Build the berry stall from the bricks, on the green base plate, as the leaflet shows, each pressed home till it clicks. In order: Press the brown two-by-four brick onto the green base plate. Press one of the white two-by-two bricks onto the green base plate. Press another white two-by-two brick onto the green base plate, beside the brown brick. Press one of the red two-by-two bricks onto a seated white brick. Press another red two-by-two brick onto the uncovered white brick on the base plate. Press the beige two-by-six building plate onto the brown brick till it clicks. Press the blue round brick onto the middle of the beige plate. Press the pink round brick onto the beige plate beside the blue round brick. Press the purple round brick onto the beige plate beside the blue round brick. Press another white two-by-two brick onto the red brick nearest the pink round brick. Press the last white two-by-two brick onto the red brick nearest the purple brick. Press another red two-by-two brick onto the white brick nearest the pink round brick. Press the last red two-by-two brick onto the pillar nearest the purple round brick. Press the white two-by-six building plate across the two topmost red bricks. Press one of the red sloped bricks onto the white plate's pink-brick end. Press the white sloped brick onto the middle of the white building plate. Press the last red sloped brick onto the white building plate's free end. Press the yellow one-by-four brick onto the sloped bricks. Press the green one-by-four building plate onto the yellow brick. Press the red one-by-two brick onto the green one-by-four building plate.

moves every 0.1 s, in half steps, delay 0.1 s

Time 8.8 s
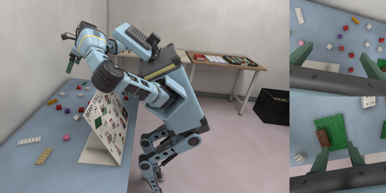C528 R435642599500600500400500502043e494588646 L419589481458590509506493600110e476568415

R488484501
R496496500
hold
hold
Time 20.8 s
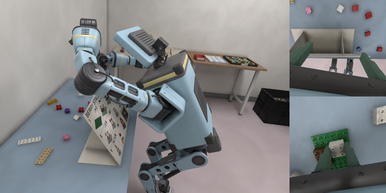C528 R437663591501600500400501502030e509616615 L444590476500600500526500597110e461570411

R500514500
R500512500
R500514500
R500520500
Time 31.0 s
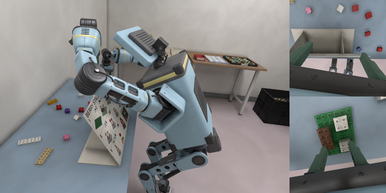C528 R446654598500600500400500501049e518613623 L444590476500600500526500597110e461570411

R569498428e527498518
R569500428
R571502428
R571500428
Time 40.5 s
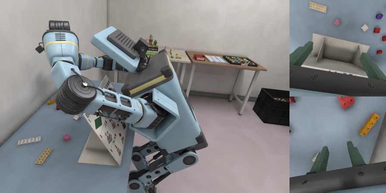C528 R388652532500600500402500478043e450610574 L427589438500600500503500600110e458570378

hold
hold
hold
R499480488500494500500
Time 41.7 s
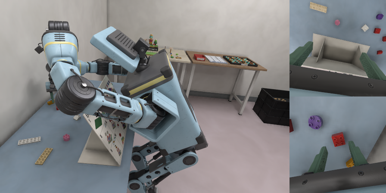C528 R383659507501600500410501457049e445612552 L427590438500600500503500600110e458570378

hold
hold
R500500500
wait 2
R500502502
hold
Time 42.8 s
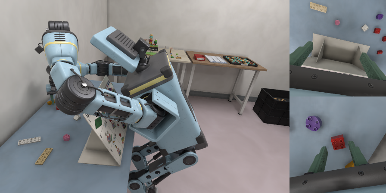C528 R383662507500600500411500455049e445613552 L427590438500600500503500600110e458570378

R498530498
R500528500
R500520500
R500510500
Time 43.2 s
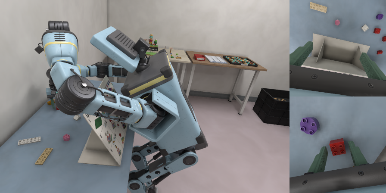C528 R383667507501600500411500454049e445616551 L427590438500600500503500600110e458570378

R500504500
R500502500
R500500500500500500460
R500500500500500500460
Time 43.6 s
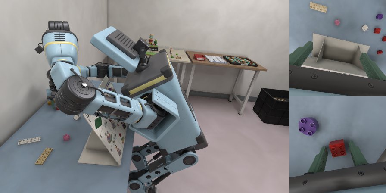C528 R383668507500600500411500454048e445616551 L427590438500600500503500600110e458570378

R500500500500500500460
R500500500500500500466
hold
hold
R500488500
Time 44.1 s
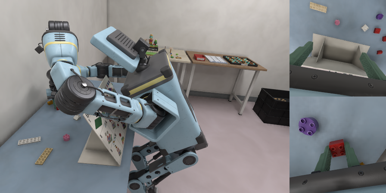C528 R383668507501600500411500454030e445616551 L427590438500600500503500600110e458570378

R502476504
R512460523500504500500
R524454544500506500500
R536460569500510500500
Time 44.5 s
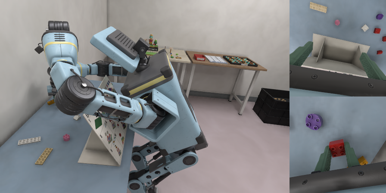C528 R386660512500600500410500456030e446613558 L427590438500600500503500600110e458570378

R546474586500512500500
R551484594498512500500
R551490594498512498500
R551492596500514498500
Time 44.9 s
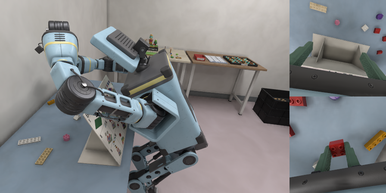C528 R396656531499600499406499465030e454613581 L427590438500600500503500600110e458570378

R551492596502514498500
R551492594500512498500
R551492594500512498500
R551492596500512500500
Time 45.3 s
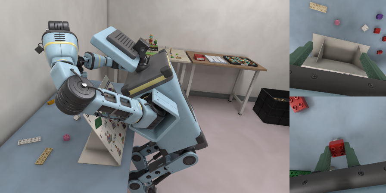C528 R408654552500600500403500474030e466613599 L427590438500600500503500600110e458570378

R551492594500512500500
R551492594500512498500
R551492594500512498500
R551494594500512500500
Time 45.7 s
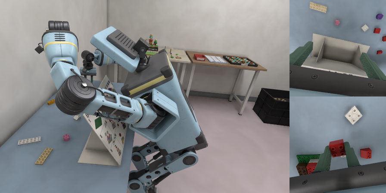C528 R419652572500600499401500483030e483613613 L427590438500600500503500600110e458570378

R551494594502512500500
R549494594502512500500
R549496594500514498500
R548504590500514498500
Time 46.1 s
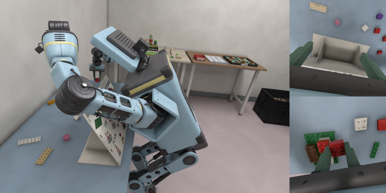C528 R431651593500600500400500493030e500611621 L427590438500600500503500600110e458570378

R543512580500512500500
R531524557500510500500
R517530535500508500500
R507520515
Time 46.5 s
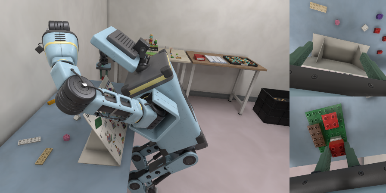C528 R438655606500600499400500501030e511611624 L427590438500600500503500600110e458570378

R503508506
R500500500
hold
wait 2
R500506498
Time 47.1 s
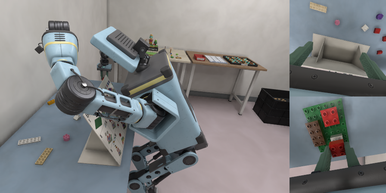C528 R438656607500600500400500501030e512611624 L427590438500600500503500600110e458570378

R500512496500500498500
R500514498
R500514500
R500514500
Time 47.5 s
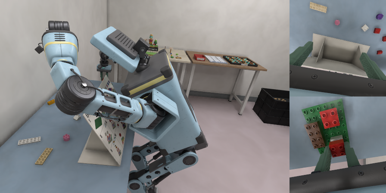C528 R438659606501600499400501501030e512611624 L427590438500600500503500600110e458570378

R500512500
R500512500
R500514500
R500520500
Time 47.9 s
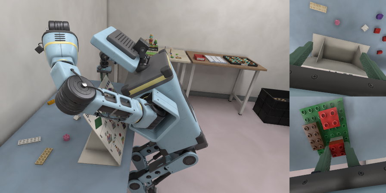C528 R438661606500600500400500501030e512611624 L427590438500600500503500600110e458570378

R500522500
R500520500
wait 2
R500510500
R500502500500500498513
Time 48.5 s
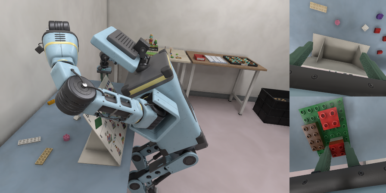C528 R438661606500600500400500501030e512612624 L427590438500600500503500600110e458570378

R500500500
hold
hold
R500496500
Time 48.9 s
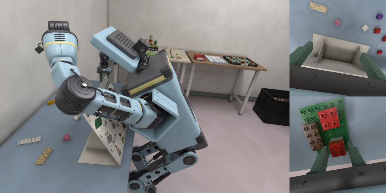C528 R438661606501600500400501501043e512612624 L427590438500600500502500600110e458570378

R500478500
R500460500
R500458500500500502500
R500466500
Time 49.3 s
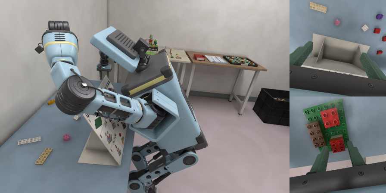C528 R438655606500600500400500501043e511611624 L427590438500600500503500600110e458570378

R500480500
Re502492502
hold
hold
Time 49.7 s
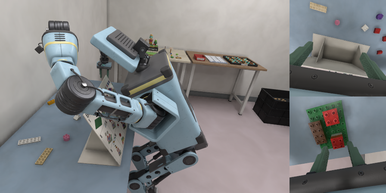C528 R438652606500600500400500501043e511609624 L427590438500600500503500600110e458570378

hold
hold
R500492500 L500492500
R500480500500500502500e500492500 L502480500e504480500
R500468500e500482498 L502468500e506466499
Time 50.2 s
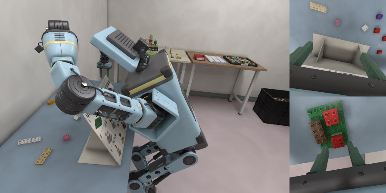C528 R438650606500600500400500501043e511609624 L427587438500600500502500600110e458568379

R500460500e500470498 L502458500500500502500e508456501
R500452500e496470498 L500452500e507456505
R500448500e496470496 L500448500e507454507
R500454500e498468498 L500454500e507456505
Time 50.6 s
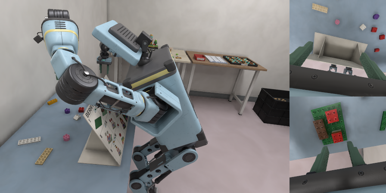C528 R438639606499600500400499501043e511602624 L427577438499600500502500600110e460559379

R500458500e498468498 L502458500e506460503
R500462500e500470498 L502462500e504464502
R500460500500500502500e500468498 L500460500e506460501
R500460500e502464498 L500460500500500502500e506458501
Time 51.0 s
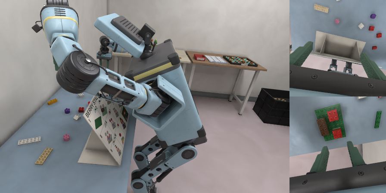C528 R438630606499600500400499501043e511595623 L427567438499600500502500600110e461550380

R500458500e500464496 L502458500e506458503
R500458500e498464496 L502458500e506458503
R500458500e500462496 L500458500e507458505
R500460500e500462496 L500460500e507458505
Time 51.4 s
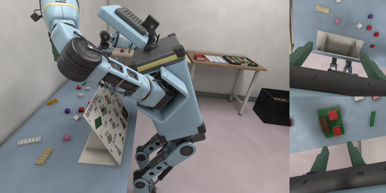C528 R438621606498600500400498501043e511587622 L428558438499600500503500600110e463540381

R500460500e499464494 L500460500e509460505
R500464500e501464494 L500464500e509462505
R500464500e501464494 L500466500e509462505
R500468500e501466492 L498468500e511462505
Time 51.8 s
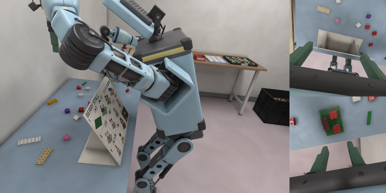C528 R438612606498600500400498501043e511579621 L428549438499600500503500600110e465532382

R500478498500500498500e501468490 L496478500500500498500e512466505
R500494500e499482492 L494494501e506480503
R500506500500500498500 L494506501500500498500
R500508500500500498500 L496508500
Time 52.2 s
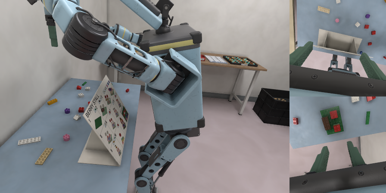C528 R438611606500600500400500501043e511575620 L427548438501600500502500600110e466528383

hold
hold
hold
B499501503
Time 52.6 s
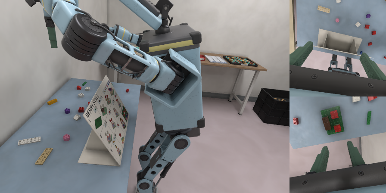C528 R438610606500600500400500501043e511575620 L427548438500600500502500600110e466528383

R500498500 B497506513
B493514529
B489522545
B486527557
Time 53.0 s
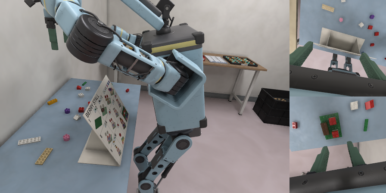C528 R430611592500600499400500493043e502575611 L433548424500600499494501600110e477527371

B485529562
B485529562
B486526557
B489521547
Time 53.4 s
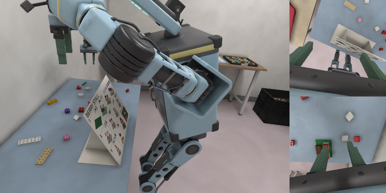C528 R418610556500600500403500475043e485575588 L452548390500600500476500597110e504527348

B492515532
B497507515
B501504510
B503508520
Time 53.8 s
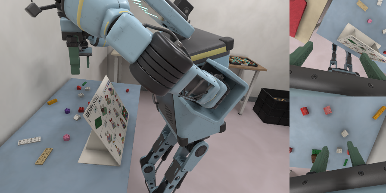C528 R415610543500600500405500468043e479575579 L460547380500600500470500595110e515527341

B505515538
B506522553
B506526562
B506527565
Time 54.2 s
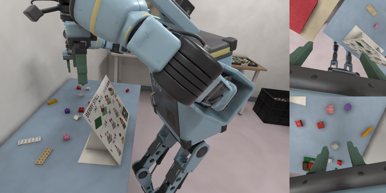C528 R404610512500600500411500455043e462575558 L472548357500600500456500590110e532527327

B506525561
B506522553
B505516540
B503509523
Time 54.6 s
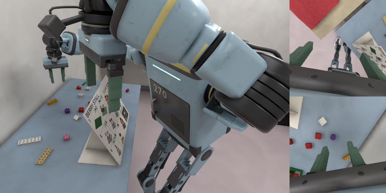C528 R398610476500600500419500441043e448575531 L490548335500600500442500581110e555527315

hold
hold
hold
hold
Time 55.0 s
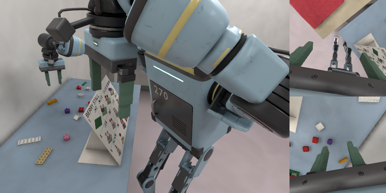C528 R398610475500600500420500440043e447575529 L491547334500600500441500581110e556527314

hold
hold
hold
hold
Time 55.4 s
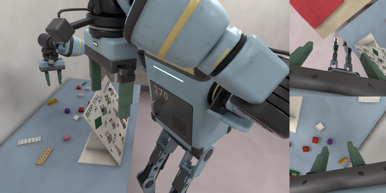C528 R398610474500600500420500440043e447575529 L491547334500600500441500581110e556527314

R500472500500504500500 L500500500
R499442497500508500506
R502418489500512500500e484470480
R504406479500514500500e479454473
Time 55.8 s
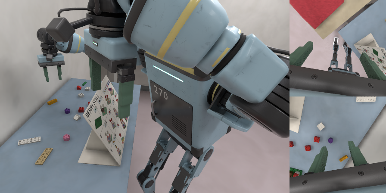C528 R398599473500600500417500444049e445572527 L491547334500600500441500581110e556527314

R505406458500514500500e477444462
R508422434500514500500e476440452
R511454412500516500500e475444442
R512486399500516500500e478454438
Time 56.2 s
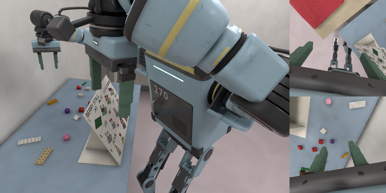C528 R399583460500600500411500454049e440560517 L492547334500600500441500581110e556527314

R513514397500514500500e481468441
R513534402500514500500e482486439
R511552408500516500500
R510564414500516500500
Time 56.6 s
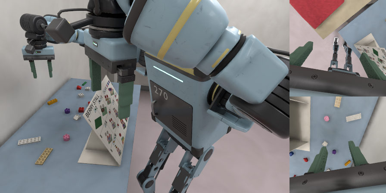C528 R402590438500600500406500465049e436556503 L491547334500600500441500581110e556528314

R510574421500514500500
R510578428497514501500
R508584434497514501500
R508588439500514500500
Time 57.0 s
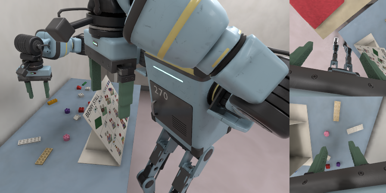C528 R404607422500600500403500476049e434563491 L491547334500600500441500581110e556527314

R507592445500516500500
R507596452499516502500
R505602463499514502500
R504602472498514499500
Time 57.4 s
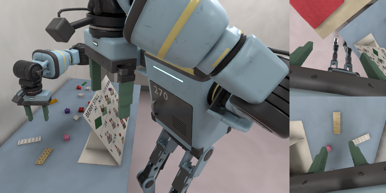C528 R405628411500600501401500487049e434572482 L491547334500600500441500581110e556527314

R503604481498516499500
R502606489500516500500
R502602494499514502500
R499594497499514502500
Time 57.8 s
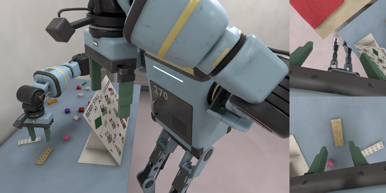C528 R405651408500600500400500499049e436583477 L491547334500600500441500581110e556527314

R500576500500512500500
R501556503500510500500
R500530500
hold
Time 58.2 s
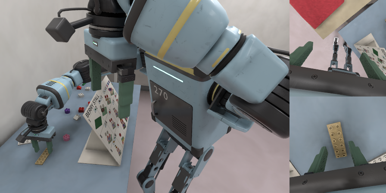C528 R405664408500600500400500506049e438589475 L491547334500600500441500581110e556528314

hold
hold
R499508497
R498518496
R498522496
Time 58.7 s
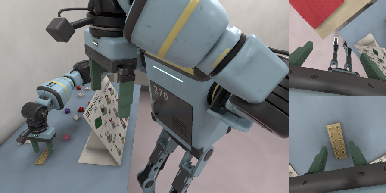C528 R405665408500600500400500506049e438590474 L491547334500600500441500581110e556528314

R499520497
R501516498
R500510500
hold
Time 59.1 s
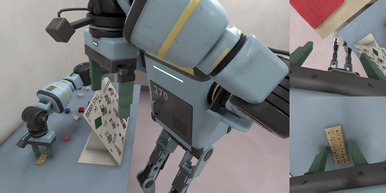C528 R405669408500600500400500506049e439592472 L491547334500600500441500581110e556528314

hold
R500500500500500500460
R500500500500500500460
R500500500500500500460
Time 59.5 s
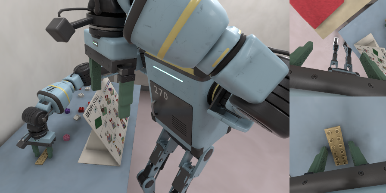C528 R405669408500600500400500506039e439592472 L491547334500600500441500581110e556527314

R500500500500500500468
hold
hold
R500488500
R498478506
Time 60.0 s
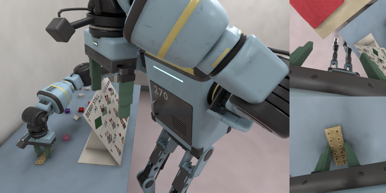C528 R405669408500600500400500506030e439591472 L491547334500600500441500581110e556528314

R486474534
R475476565
R467476586
R463474595
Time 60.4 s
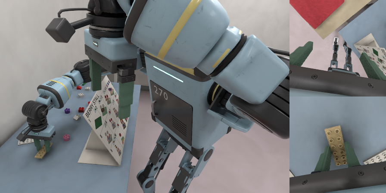C528 R401664417500600500400500506030e437588484 L491547334500600500441500581110e556528314

R463474595
R466476587
R473482568
R481486549
